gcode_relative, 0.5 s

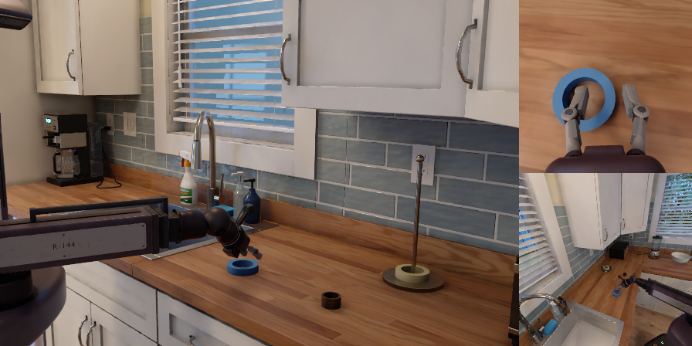R 581 342 56, 43 63 -64, 82 -57 0, 38. Camera 609 -1057 531, 0 98 -17, 100 1 1

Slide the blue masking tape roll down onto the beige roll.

G91 G1 X-0.4 Y0.3 Z-12.1
